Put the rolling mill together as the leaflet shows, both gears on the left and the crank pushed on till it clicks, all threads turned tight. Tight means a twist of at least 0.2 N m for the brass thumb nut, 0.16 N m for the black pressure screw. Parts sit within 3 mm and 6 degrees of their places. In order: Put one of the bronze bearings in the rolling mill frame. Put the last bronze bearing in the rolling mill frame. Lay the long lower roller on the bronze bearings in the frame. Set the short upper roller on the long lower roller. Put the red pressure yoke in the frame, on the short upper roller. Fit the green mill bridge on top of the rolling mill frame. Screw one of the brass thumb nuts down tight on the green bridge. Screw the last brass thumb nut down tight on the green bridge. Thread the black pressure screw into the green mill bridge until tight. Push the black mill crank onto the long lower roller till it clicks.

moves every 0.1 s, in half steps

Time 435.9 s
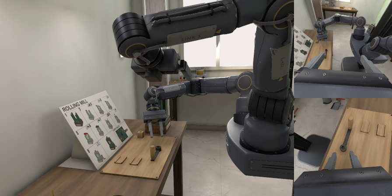C512 R510606516507579439401501490039e573557592 L518523417539547579590498457110e572483382

R505534473
R504536470499498502500
R504536470499498502500e490532485
R504532474e494524490
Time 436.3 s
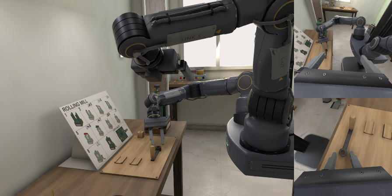C512 R511614509507579439401500489039e571562589 L518523417539547580590498457110e572483382

R504524481e497514494
R504516489e495512492
R504506493
hold
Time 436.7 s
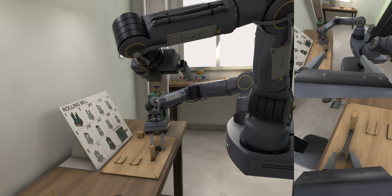C512 R511617507507579439401500489039e571564588 L518523417539547580590498457110e572483382

R502498501
hold
R502500501500500500480
hold
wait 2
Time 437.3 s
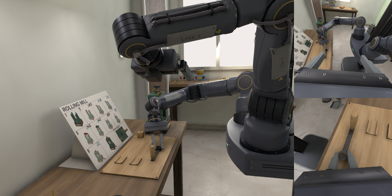C512 R511617507507579439401500489025e571564588 L518523417539547580590498457110e572483382

hold
hold
hold
R502498501500500500490
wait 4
R502476501500502500500
R503454502501506498500
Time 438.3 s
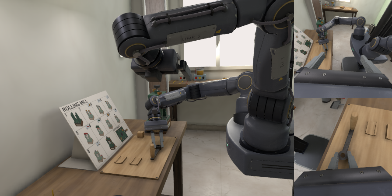C512 R511614507506579439400500490025e571563588 L518523417539547580590498457110e572483382

R508438507500516493500
R512434514499528486500
R519436523498532483500
R525442529497532482500
